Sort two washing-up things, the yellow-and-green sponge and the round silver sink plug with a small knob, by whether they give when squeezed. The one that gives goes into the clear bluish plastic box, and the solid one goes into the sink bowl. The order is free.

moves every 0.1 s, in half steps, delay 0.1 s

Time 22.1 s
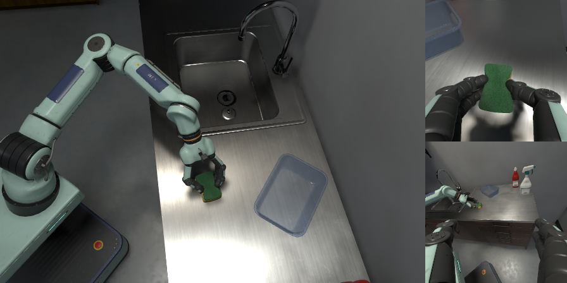C564 R414671223574554540531525408152t500408677i515590678m485590678e277633220 L508753335531579446414499450038t500531677i515473678m485467678e418705428

L524424497499490498500i500502499
L540420494499486498500
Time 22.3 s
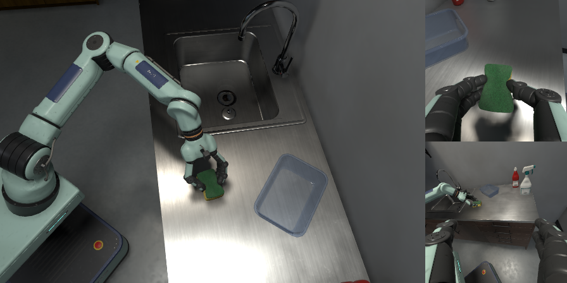C564 R414671223574554540531525408152t500408677i515590678m485590678e277633220 L510746335532578447415499447040t500532677i515472679m485467678e418702427

L559426494498484499500
L579444492498482499500
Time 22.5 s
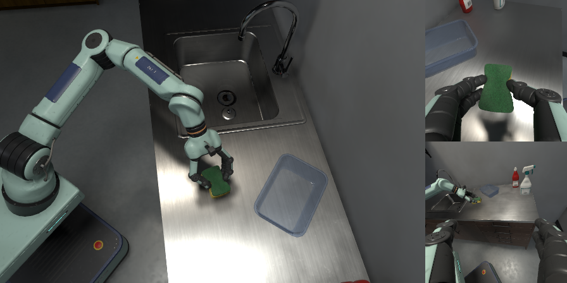C564 R414671223574554540531525408152t500408677i515590678m485590678e277633220 L515737334536578449418500443040t500532677i515472678m485467678e420697425

L594464492499482498500e554482452
L601480490499482498500t500494499i500504499m500505499e563496447
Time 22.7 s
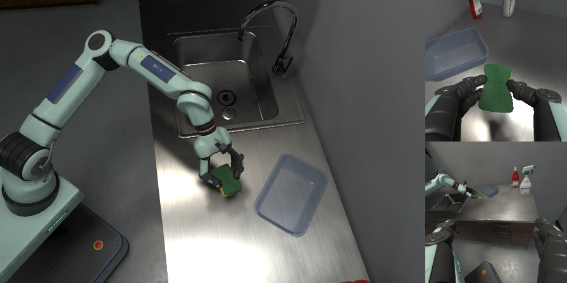C564 R413671223574554540531525408152t500408677i515590678m485590678e277633220 L521733334538578450421499439040t500532677i515472678m485467678e424694420

L603492489497482497500t500493499i500505499m500506499
L603500489499482496500t500492498m500507499
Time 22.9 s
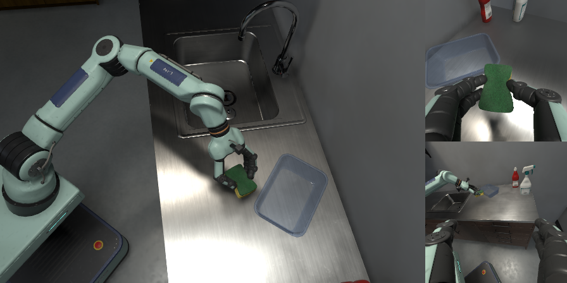C564 R414671223574554540531525408152t500408677i515590678m485590678e277633220 L534730332541577452425499433040t500532677i515472678m485467678e431693415

L603504489499480496500i500506499
L601508490499480496500
